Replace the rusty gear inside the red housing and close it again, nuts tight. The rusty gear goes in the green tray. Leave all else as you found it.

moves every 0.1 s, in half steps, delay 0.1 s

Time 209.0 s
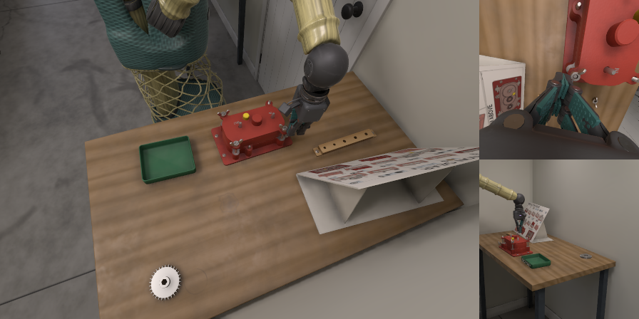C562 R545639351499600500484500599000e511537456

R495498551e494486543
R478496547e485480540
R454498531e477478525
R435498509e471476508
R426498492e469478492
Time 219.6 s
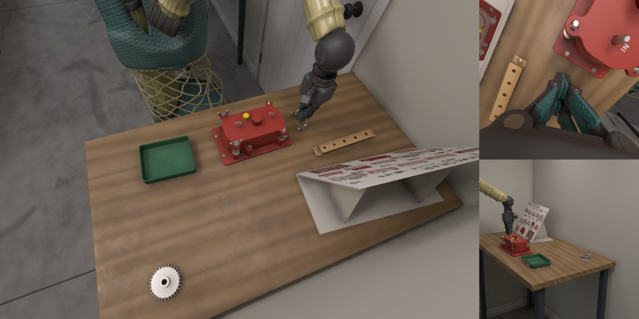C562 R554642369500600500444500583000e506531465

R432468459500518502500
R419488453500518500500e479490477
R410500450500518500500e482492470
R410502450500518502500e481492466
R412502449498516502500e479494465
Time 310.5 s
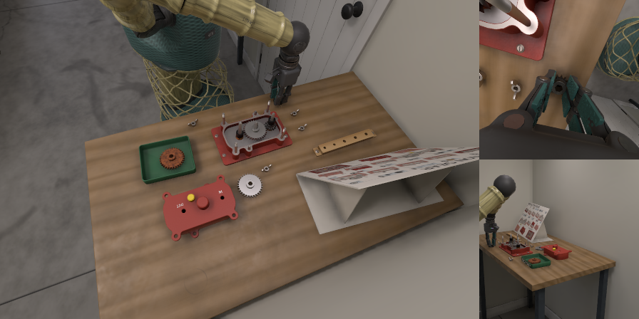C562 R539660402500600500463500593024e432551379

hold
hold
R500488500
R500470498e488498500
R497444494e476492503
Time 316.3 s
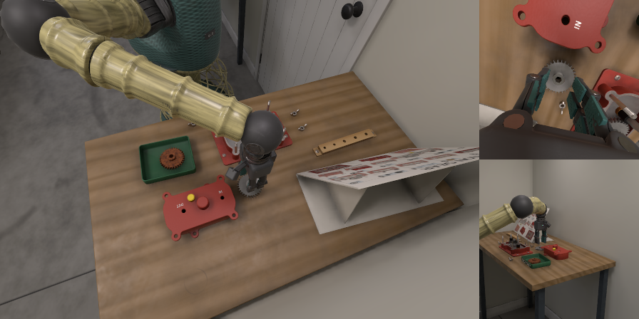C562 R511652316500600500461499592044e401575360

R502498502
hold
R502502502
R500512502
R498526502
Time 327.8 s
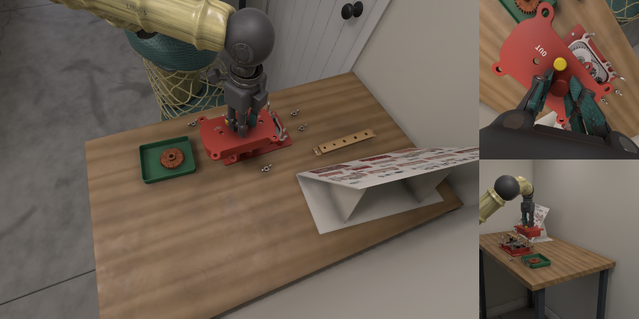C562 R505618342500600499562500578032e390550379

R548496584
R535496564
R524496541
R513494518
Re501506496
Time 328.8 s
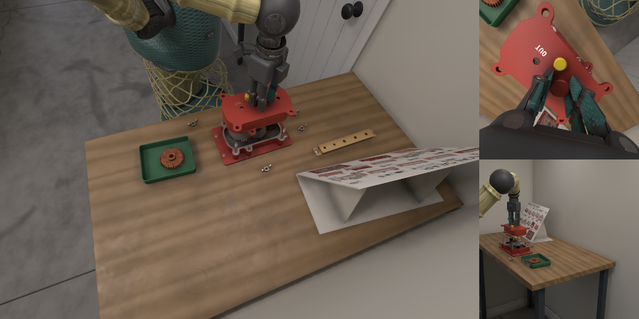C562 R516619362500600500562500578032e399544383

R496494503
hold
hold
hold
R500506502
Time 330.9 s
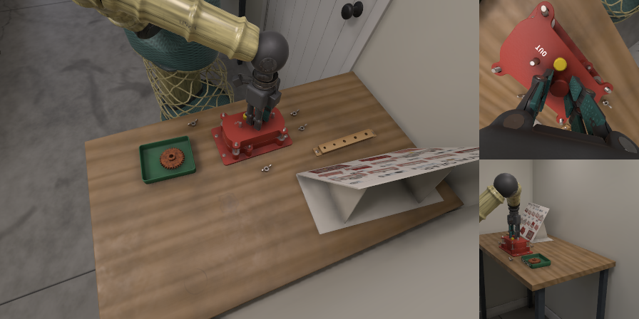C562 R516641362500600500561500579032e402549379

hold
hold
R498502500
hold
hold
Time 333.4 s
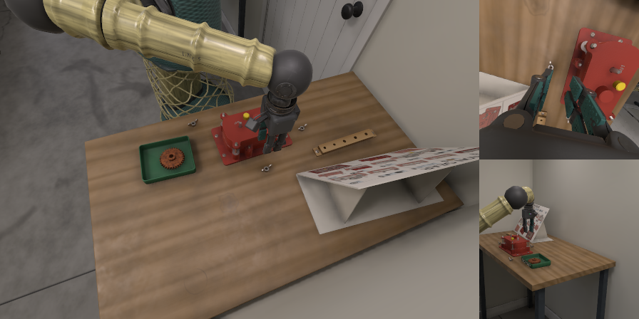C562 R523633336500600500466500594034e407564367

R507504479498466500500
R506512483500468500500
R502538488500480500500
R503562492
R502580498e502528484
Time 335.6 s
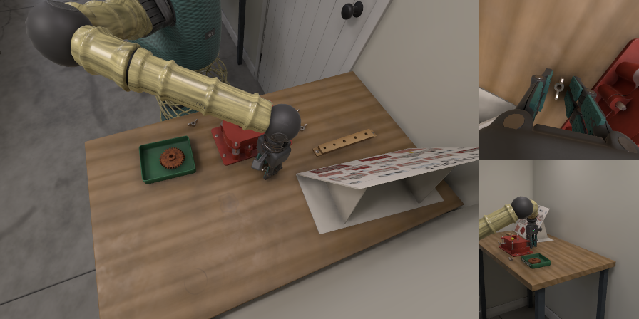C562 R525662330500600500444500583034e411577359

hold
hold
R500500500
hold
hold
hold
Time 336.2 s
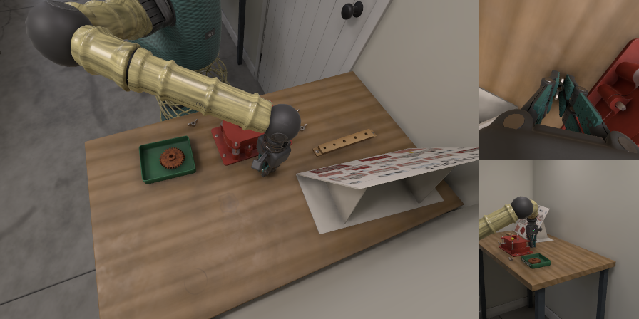C562 R525662330500600500444500583012e411577359

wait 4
R502486500
R502466500e495494505
R500434502e491484509
R500410502e492472515
R502394502e495464519
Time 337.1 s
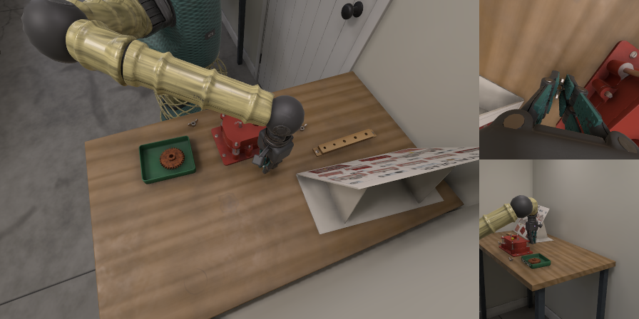C562 R525650330500600500444500583012e410573361

R498400502500502500500e495466519
R487426506500510500500e486472516
R473454512500518500500e471480512
R452478521500528502500e451486511
R437492527500536502500e435488511
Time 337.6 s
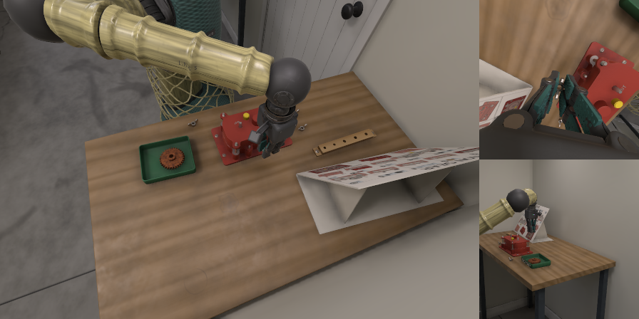C562 R521633332500600500452501588012e406567364

R428498532500538500500e425492510
R426500532502538500500
R435506529502536502500
R452514521502532502500
R473524512500520502500
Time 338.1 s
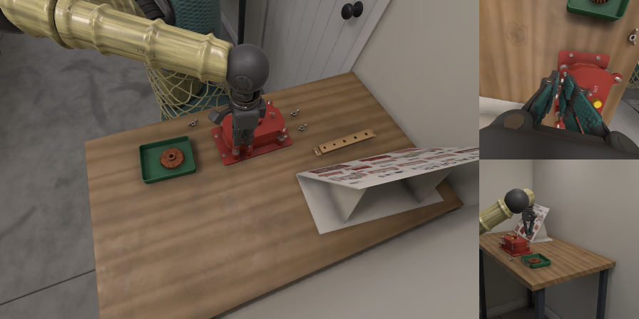C562 R501634340500600500488500599012e384565368

R487528506
R496518503
R500506502
hold
hold
R500504500
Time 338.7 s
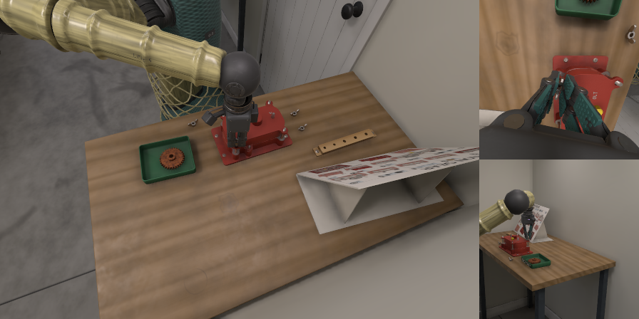C562 R500638341500600500491500600012e383566368

R502510502e501510494
R502514502
R502512500500504500500
R502508502500522500500
R502508502500544500500
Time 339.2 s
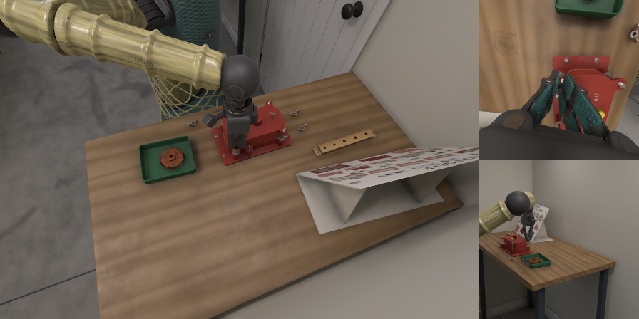C562 R500640341500600500492500600012e383567367

R502508502502568500500e506480511
R502508502502586500500e510474515
R502508502500594500500e513468520
R502508502500594500500e515466522
R502508502502596500500e517464524
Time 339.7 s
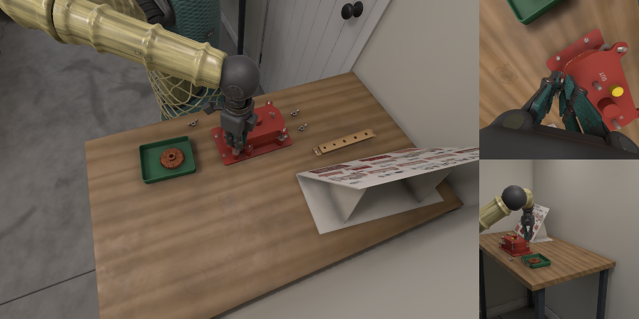C562 R500640341500600500553500585012e385561371

R502506502502592500500e520462526
R502506502500578500500
R502506502500558500500e517476518
R502506502500534500500
hold
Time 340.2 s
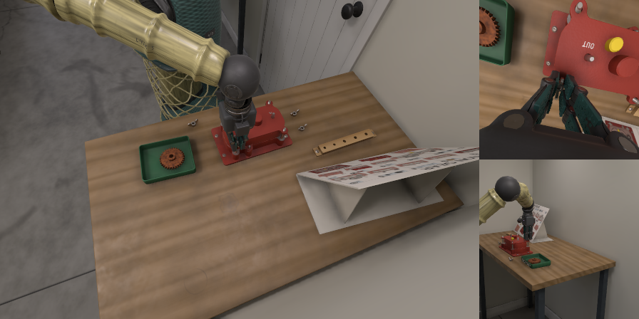C562 R500640340500600499596500527012e389551377

hold
R502506502502500500522
hold
R500506500500502500500
hold
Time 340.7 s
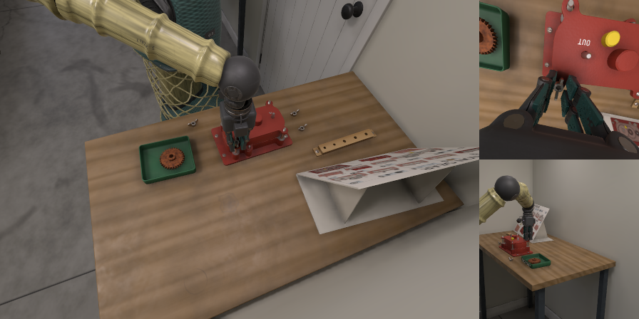C562 R500641341500600500598500522031e390551378

hold
hold
hold
R500496502500486500500
R500492502500470500500
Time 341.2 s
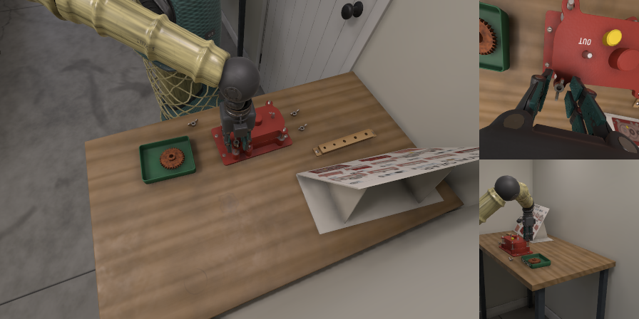C562 R500641340500600500598500522034e390551378

R500484500500466500500e490516489
R502478500500466500500e488514489
R500476502500466500500e491510493
R498478502500466500466e489510495
R494484501500466500500e485512494
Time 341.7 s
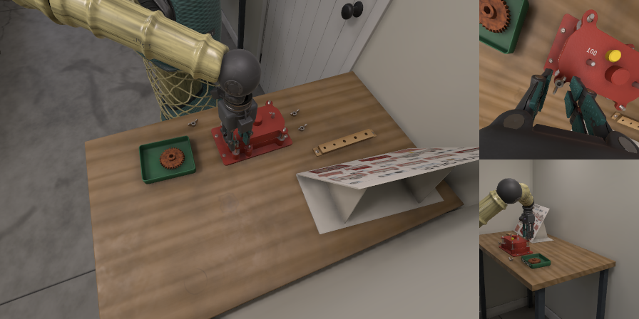C562 R499636341500600500584500554032e387555376

R488492500500466500500e481514491
R482496500500466500500e475518491
R474500502500466500500e469522492
R470502500500466500500e467522492
R474506500500468500500e469522492
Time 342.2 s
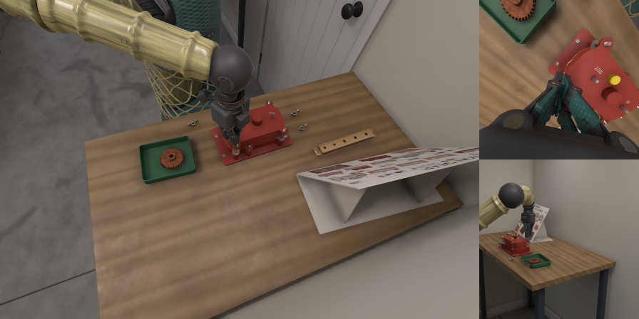C562 R495635340500600500565500576000e381559374

R480516501500478500500e479520491
R486524504500488502500e487516492
R497518521
R509506539
R524498545
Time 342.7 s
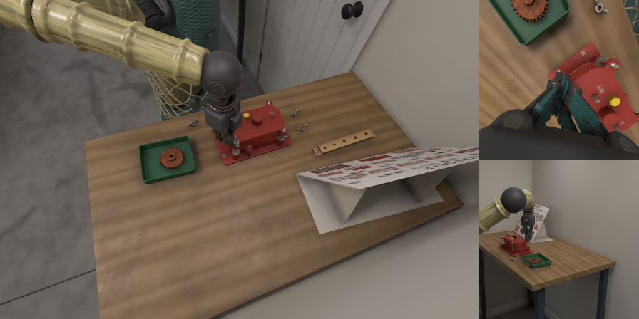C562 R491639343500600500553500585000e376563372

R537498535
R554500509e550488495
R564500483e563494489
R566500463e567498489
R556500454e559502490
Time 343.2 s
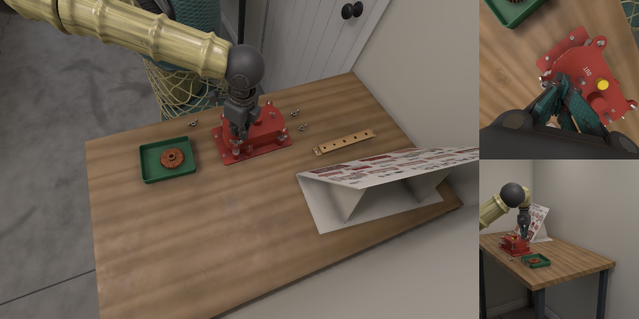C562 R503639346499600500553500585000e387559372

R528500452
R499500452
R476500455
R463500465498500498500
R448500491e443514500
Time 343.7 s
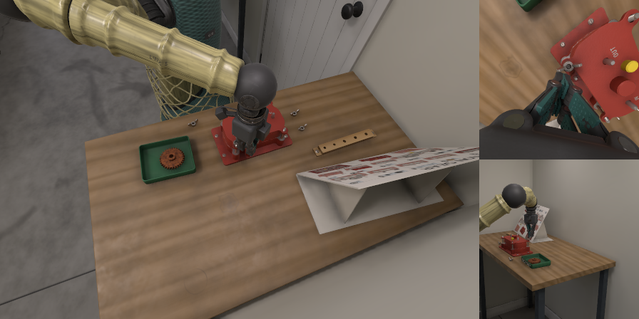C562 R505639333500600500553500585000e392561370

R438500519e430512504
R434498537e427508510
R444498548e433506513
R471498552
R501498550
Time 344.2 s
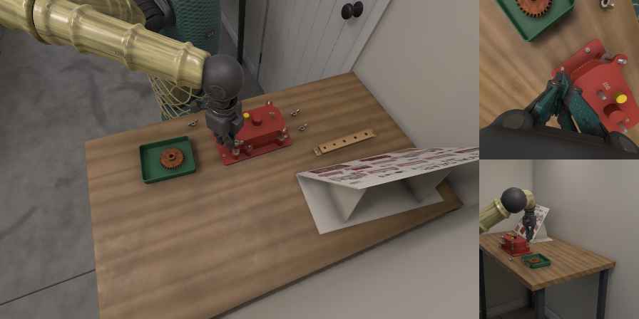C562 R491639340501600499553500585000e377563371

R524498545
R539498537
R554500511e554488495
R564502483e565494489
R566502463e567498487
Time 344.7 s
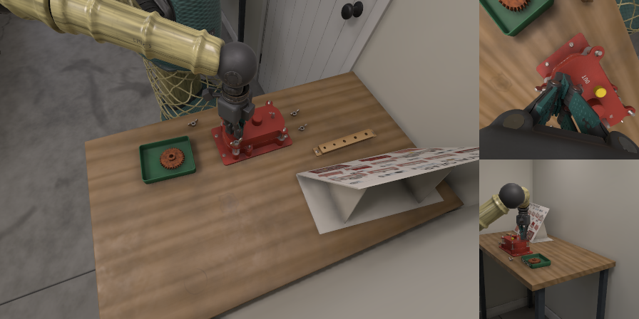C562 R500639347500600500553501585000e383559373

R557500456e561502488
R528498452
R499500450
R476500455
R463500467
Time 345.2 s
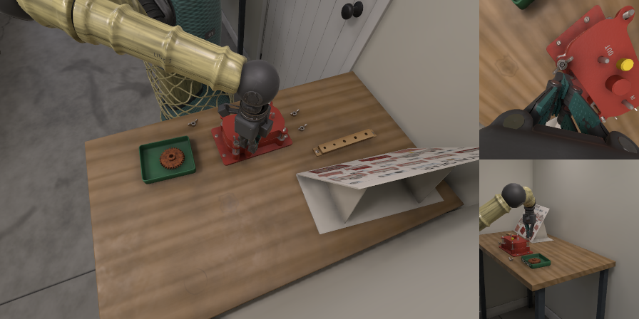C562 R508639335500600500553500585000e395560370

R449500493e445514499
R438500519e432514503
R440498531
R454498535
R472498528
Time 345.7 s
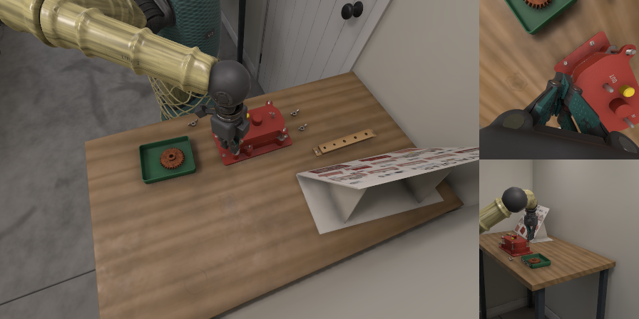C562 R494639337501600500553500585000e381563370

R482500519
R491500511
R497498505
hold
hold
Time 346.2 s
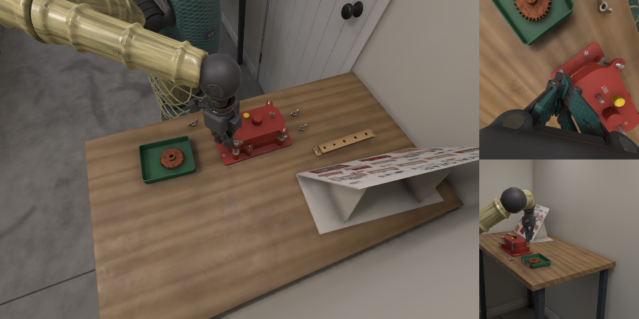C562 R490639340500600500553500585000e376563372

R503500510
R507500519
R510500527
R512500531e504498499
R523498535
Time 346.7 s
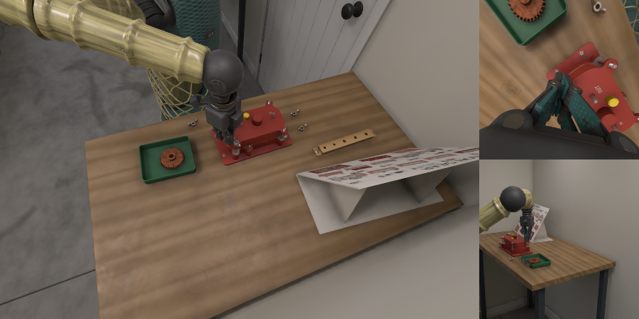C562 R491639344500600500553500585000e376562373

R537498531
R554500511500498500500
R562500483
R564500463e565500487
R554500452e557508486
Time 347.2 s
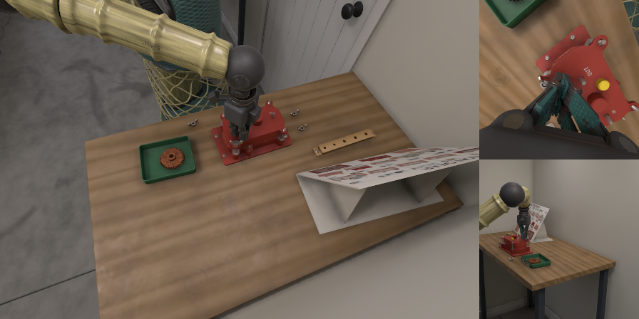C562 R504639346499600500553501585000e387558372

R525500450e533512487
R499498452
R478500459
R463500467
R446500491
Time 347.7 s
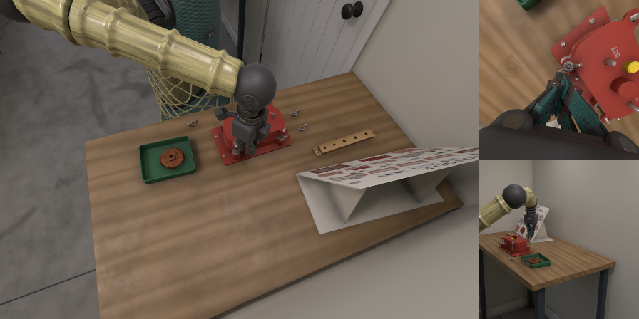C562 R505640333500600500553500585000e392561369

R436498519e432512505
R434498537e426512508
R446500548e435508511
R473500550
R501500552
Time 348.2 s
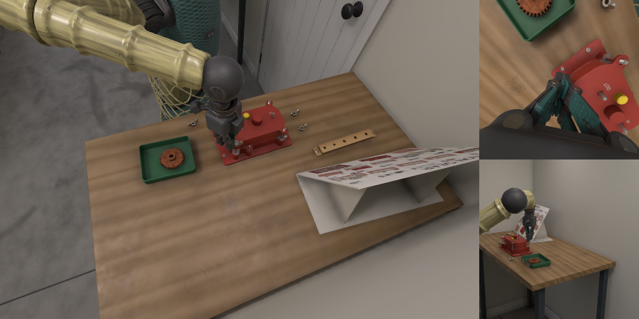C562 R491640340501600499553500585000e377564371

R525498547
R539498537
R554498509e554488495
R562500481e565494489
R566502463e569498488
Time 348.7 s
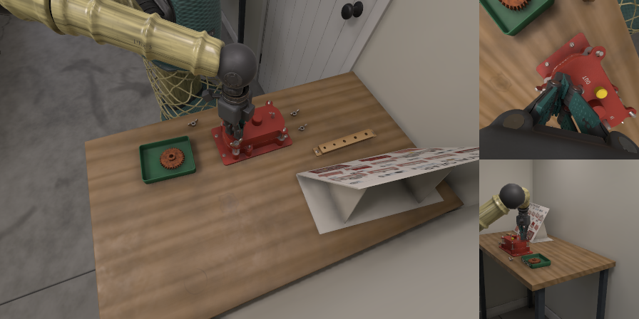C562 R500639347500600499553501585000e383560373

R559500456e563502489
R530500453
R499500452
R474500455
R465500464
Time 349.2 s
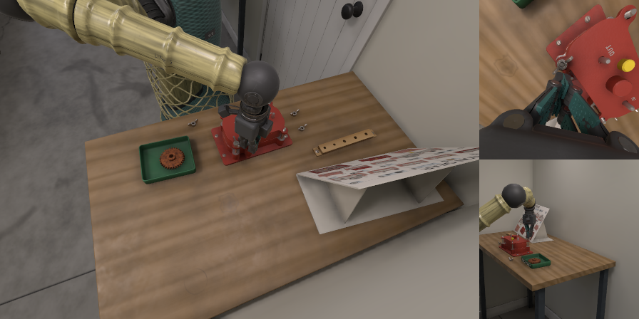C562 R508640335500600500553500585000e395560370

R466500487
R472496504e469508498
R482488504
R492478501
R500476500
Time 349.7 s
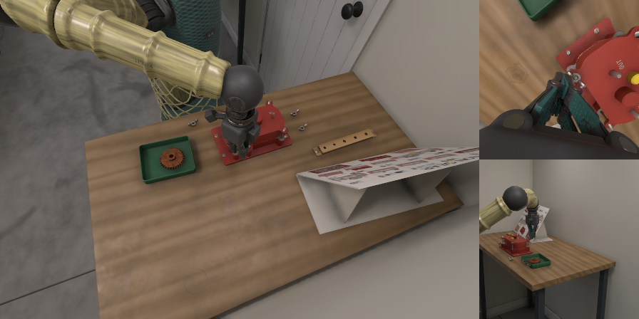C562 R501639332500600500553500585000e388562369

R502482500
hold
R500498500
hold
R505498503
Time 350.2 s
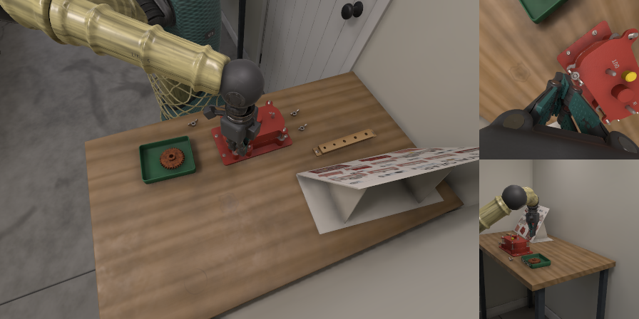C562 R501636332500600500553500585000e388561370

hold
R503492504500498500500
R507486509500494500534
R524486525500482500500
R540494543500472500500e526496498
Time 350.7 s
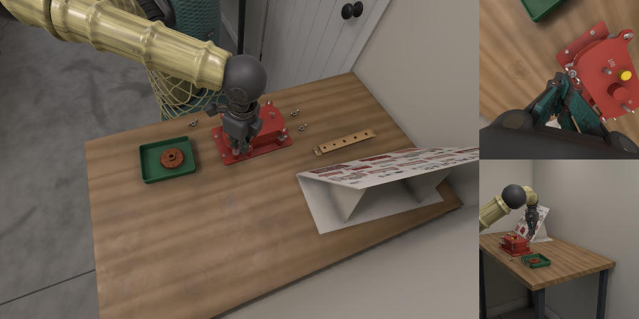C562 R502634334500600500549500587004e388560371

R557498561500468500500e538494499
R566498572500468500500e549490503
R571498577500468500500e555486507
R571498579500468500500e557486506
R571498577500468498500e559488506
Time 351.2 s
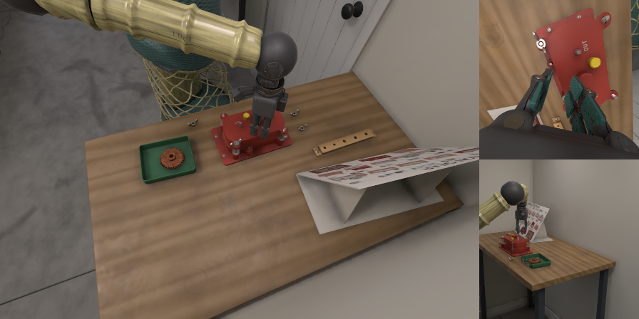C562 R519633351499600500522501598034e400558371

R571500577502466498500e562490508
R573500577502466500500e566492509
R573500579500468500500e570494511
R571506575500468498500e568498509
R566518570502468498500e566504507
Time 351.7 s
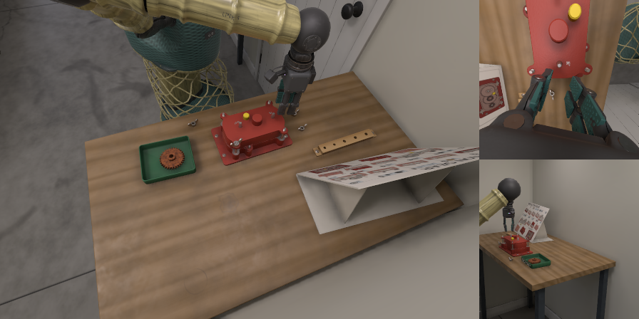C562 R540634374499600499488501599034e422555374

R554544557502468498500e559514500
R543570547500468500500e553526491
R533582536500468500500e546534486
R526578527500468498500e538536485
R517558520500466498500
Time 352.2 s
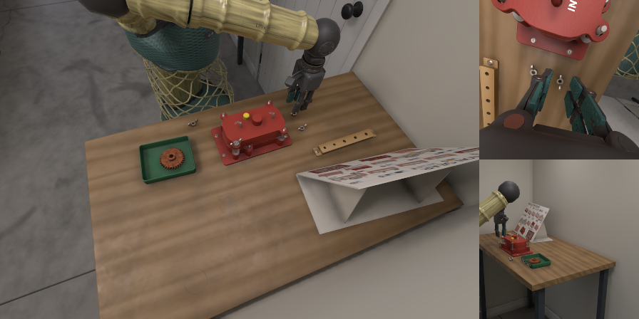C562 R551649385499600500461500592034e434559373

R510534513500470498500
R503514506502482500500
R500504502
hold
hold
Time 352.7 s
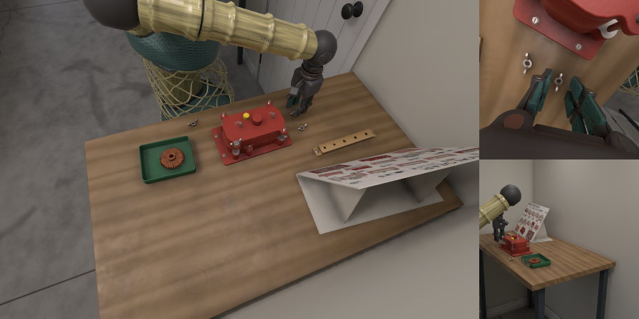C562 R553656388500600500446500584034e438564371

R500512498
R500526498
R500532500
R500528500
R500516500
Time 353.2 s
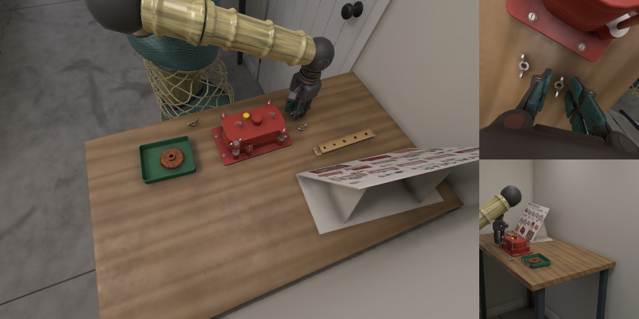C562 R553661387500600500446499584034e439565371

hold
hold
R500500502500500498466
hold
hold
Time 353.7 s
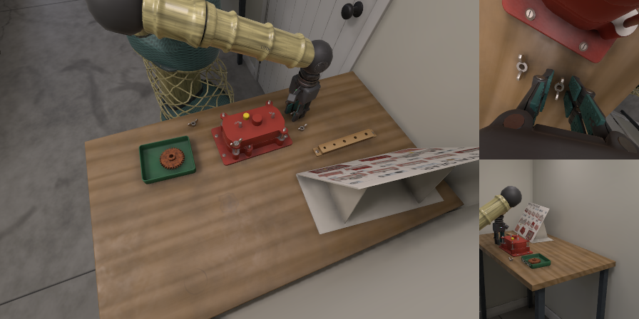C562 R553663387500600500446500584013e440566370

R500498500
hold
hold
hold
R500488502e498500498
R498472500e494494501
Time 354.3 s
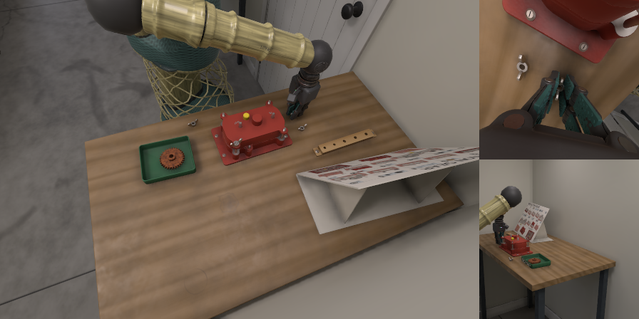C562 R553662387500600500446500584012e440566370

R494448499500502500500e485484506
R490428499500506500500e475474511
R477414497500512500500e463468513
R467410494500516502500e454464514
R454418490500518502500e443466512
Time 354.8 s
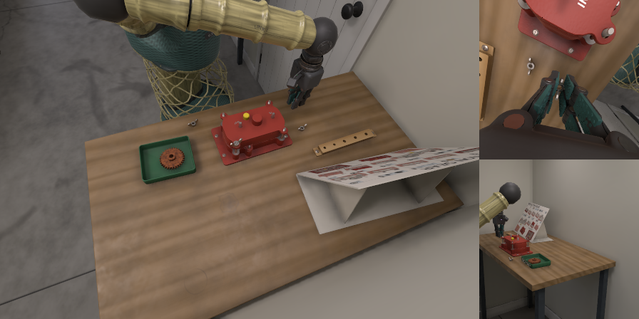C562 R548643387501600500453500588012e431559373

R442432488500520502500e435472509
R427456486500520502500e424482502
R419482485500518500500e419494497
R430504487500516502500e432502493
R450518491500514502500
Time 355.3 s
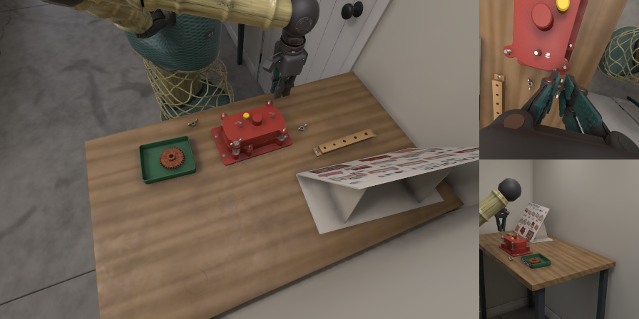C562 R531633383501600500467500594012e414555373

R475526493500508502500
R490526497
R496516501
hold
hold
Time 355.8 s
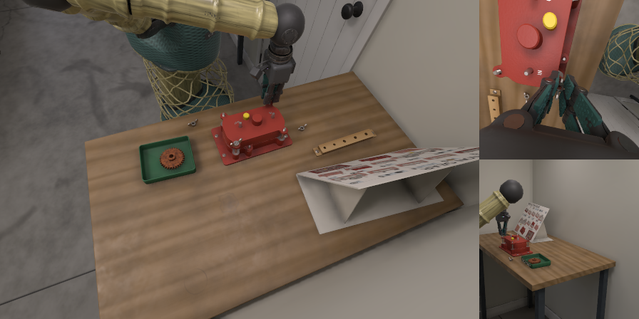C562 R526638382500600500472500596012e408556372

hold
R502506500
R502512500
R502514502
R500512502500504500500
